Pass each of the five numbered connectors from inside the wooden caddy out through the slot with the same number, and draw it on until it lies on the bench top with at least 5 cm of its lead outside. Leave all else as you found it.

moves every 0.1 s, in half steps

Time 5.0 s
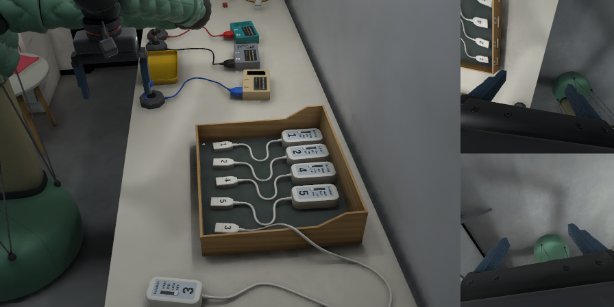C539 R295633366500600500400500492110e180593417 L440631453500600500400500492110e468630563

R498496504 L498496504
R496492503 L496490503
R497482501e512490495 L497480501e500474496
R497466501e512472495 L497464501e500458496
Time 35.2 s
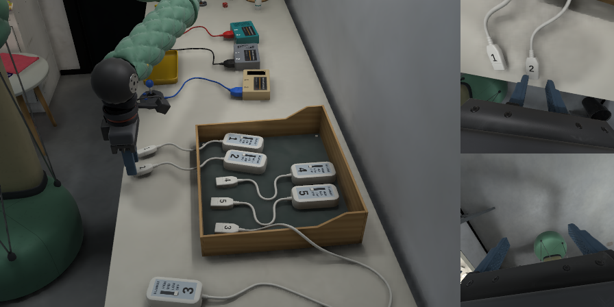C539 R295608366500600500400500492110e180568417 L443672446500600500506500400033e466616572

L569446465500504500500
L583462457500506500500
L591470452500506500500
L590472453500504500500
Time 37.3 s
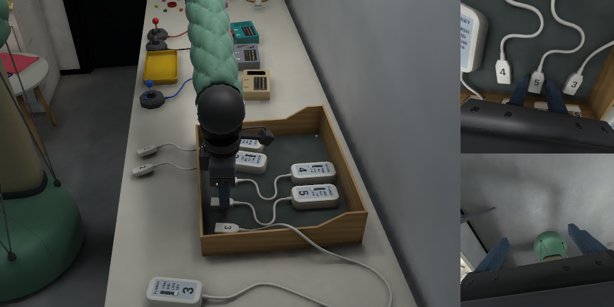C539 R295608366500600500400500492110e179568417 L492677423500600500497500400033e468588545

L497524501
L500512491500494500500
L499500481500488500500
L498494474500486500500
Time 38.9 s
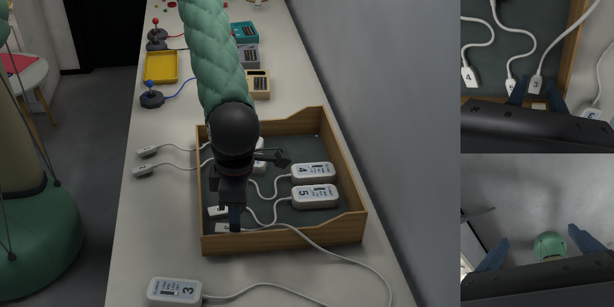C539 R295608366500600500400500492110e179568417 L498673405500600500490500400036e462574521

hold
hold
hold
L498510504e490496465
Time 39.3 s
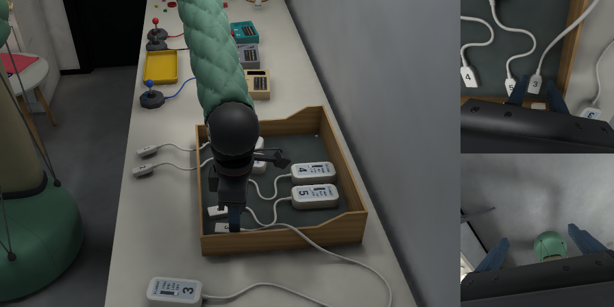C539 R295608366500600500400500492110e179568417 L498673405500600500490500400036e462574520

L498524504e487494454
L498530504e487498454
L498526504
L498514504501500498500
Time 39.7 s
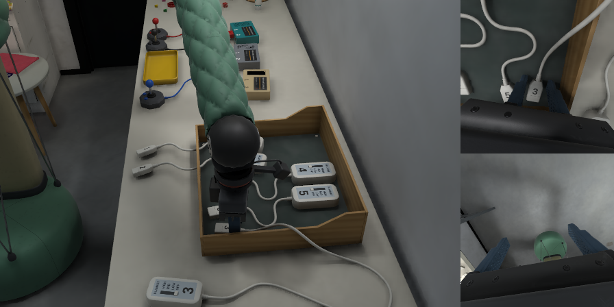C539 R295608366500600500400500492110e179568417 L498680405500600500490500400036e461573517

hold
L498494504
L500494504500500500476
L498494504
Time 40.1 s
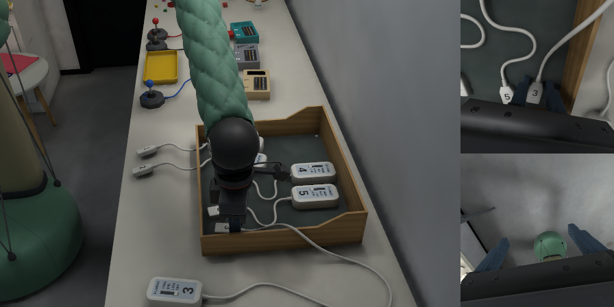C539 R295608366500600500400500492110e179568417 L498681405500600500490500400025e461573516

hold
hold
L498490504
L495472504500498500500
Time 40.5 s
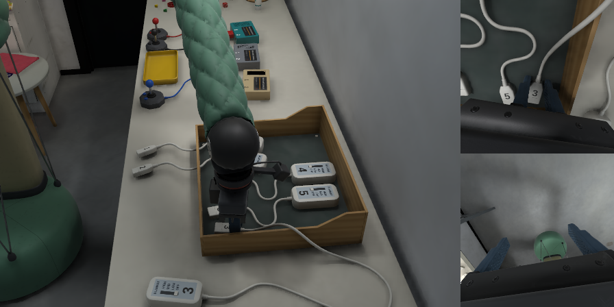C539 R295608366500600500400500492110e179568417 L498680405500600500490500400025e461573516

L493448505500496500500
L481424514498494499500
L467418532500492500500
L452438558500492500500e520522568
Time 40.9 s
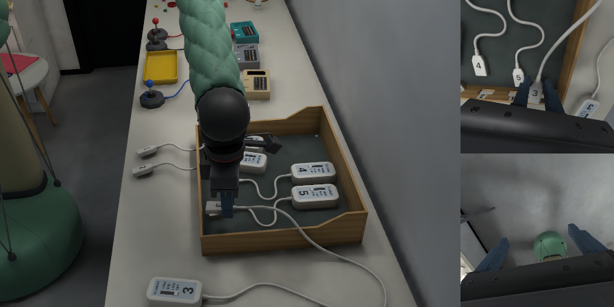C539 R295608366500600500400500492110e179568417 L493666409500600500495500400025e463570525

L440466579502492501500e526558594
L435484590502490501500
L432486590502490501500
L431488588502492501500
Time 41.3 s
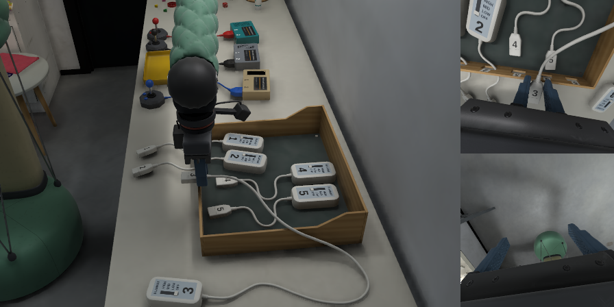C539 R295608366500600500400500492110e179568417 L480663426501600500502500400025e468588550

L431490583502492501500
L434490582502492501500e492606569
L437492582502492501500e488580559
L453492568
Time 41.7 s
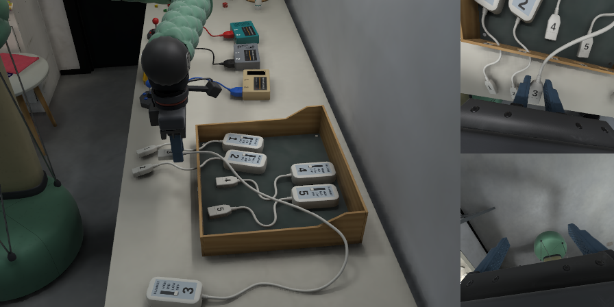C539 R295608366500600500400500492110e179568417 L467661442501600499507499400025e467616568

L481494538502498501500
L520496509
L561500488
R497498501 L589500471
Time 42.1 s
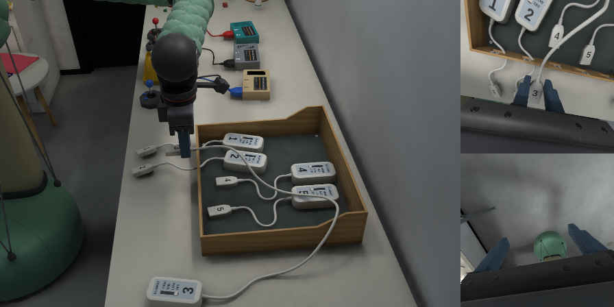C539 R295608366500600500400500492110e180568417 L475661443499600500508500400025e466619570

L602500465
L593510469
L571532480
L540550490
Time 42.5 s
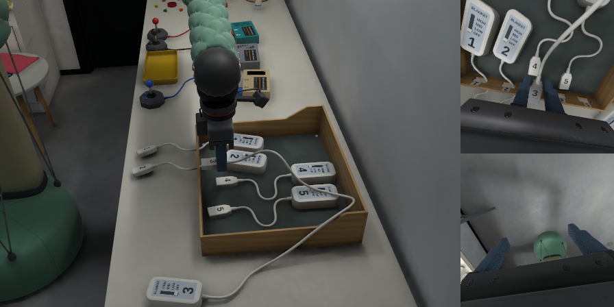C539 R295608366500600500400500492110e179568417 L492666437500600501508501400025e468607562

R498496504 L514556496
L497542501
L495518504
hold
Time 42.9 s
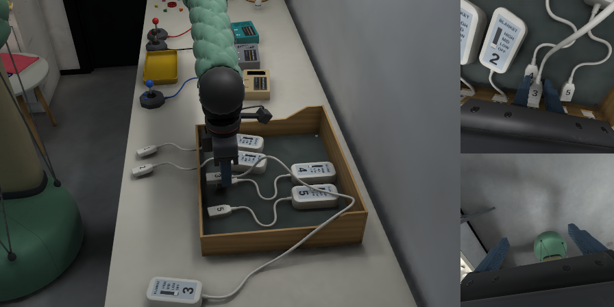C539 R295608366500600500400500492110e179568417 L493674436500600500508500400025e468605561

hold
hold
hold
L495494504
hold
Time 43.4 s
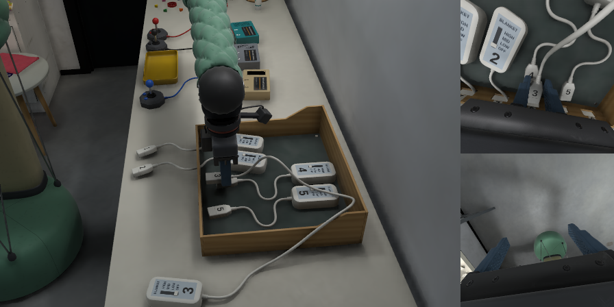C539 R295608366500600500400500492110e179568417 L493674436500600500508500400025e468605561

hold
L496496503
hold
hold
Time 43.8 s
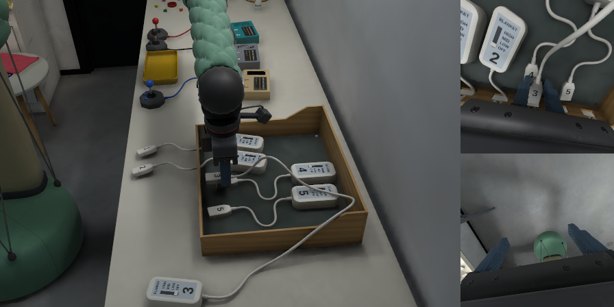C539 R295608366500600500400500492110e179568417 L493674436500600500508500400025e468605560

L487502502
L478508502
L465506501
L456500501
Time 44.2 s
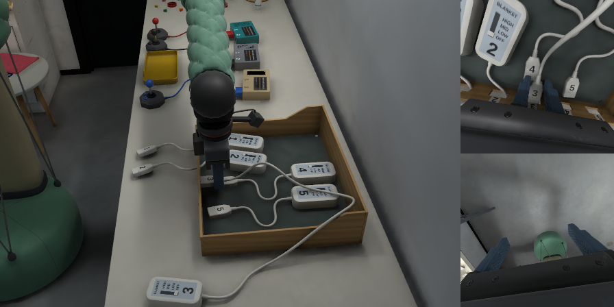C539 R295608366500600500400500492110e179568417 L488676435500600500508500400025e468605561

L456498501
L465498501500500500510
L478496502
hold
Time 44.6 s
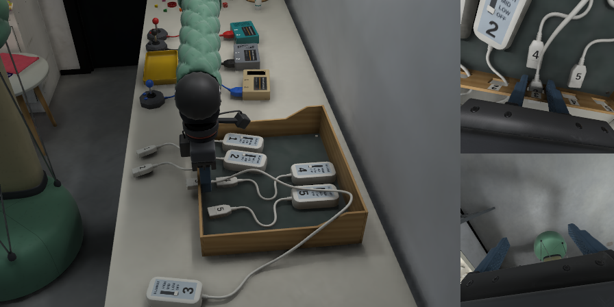C539 R295608366500600500400500492110e179568417 L482676435500600500508500400035e468606561

L498496504
L498492504
L501470503
L503446504
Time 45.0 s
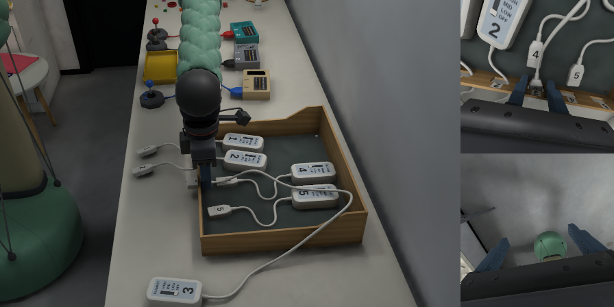C539 R295608366500600500400500492110e179568417 L483673435500600500508500400035e468606561

L498436504
L486448504500500500515
L463468500
L444492499
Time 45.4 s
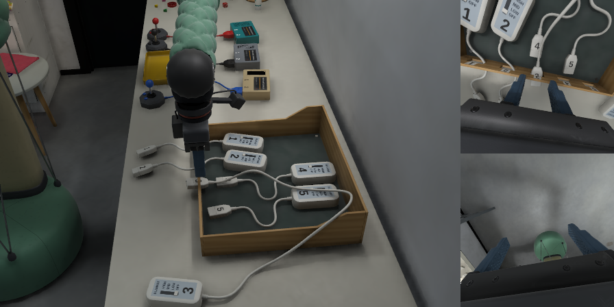C539 R295608366500600500400500492110e179568417 L478664435500600500508500400050e468608562

L453520499
L474536502
L491528504
hold
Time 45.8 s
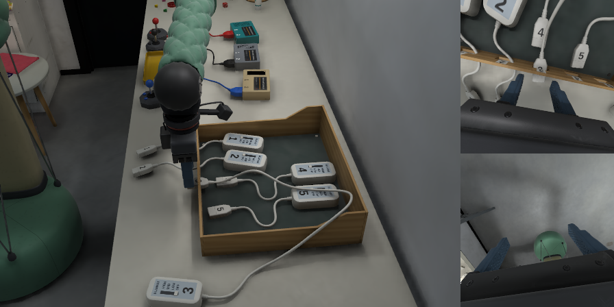C539 R295608366500600500400500492110e180568417 L474671435500600500508500400050e468607562

hold
L496494503
L496498503
L499508502
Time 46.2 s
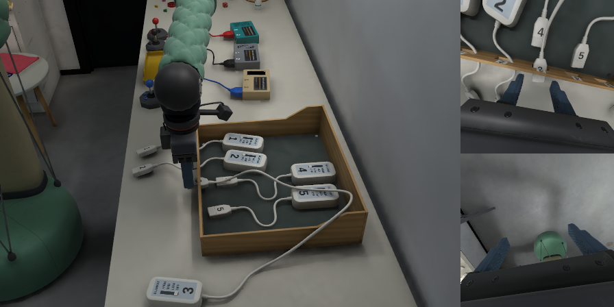C539 R295608366500600500400500492110e179568417 L474671435500600500508500400050e468607562

L501520503
L503528504
L502528505
L500514504
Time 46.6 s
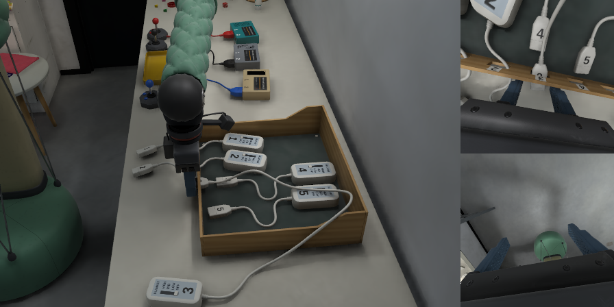C539 R295608366500600500400500492110e179568417 L474677435500600500508500400050e468606561

hold
hold
L497496505500500500462
L498496504
hold
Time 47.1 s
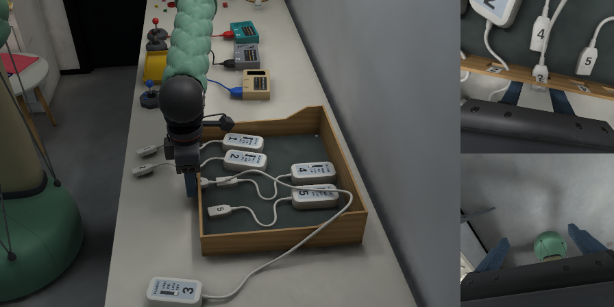C539 R295608366500600500400500492110e179568417 L475677435500600500508500400037e468606561

hold
hold
hold
L487494502
L472492501
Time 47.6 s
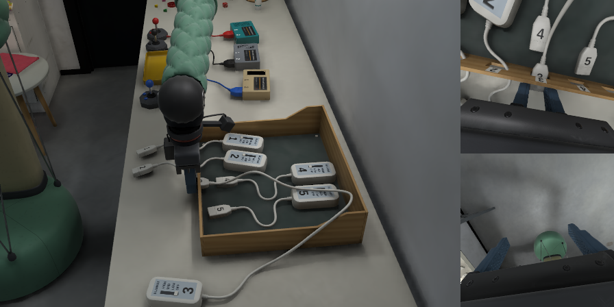C539 R295608366500600500400500492110e179568417 L475677435500600500508500400025e468606561

L454494500499500497500
L439496498500500496500
L429500497
L427502496501502498500
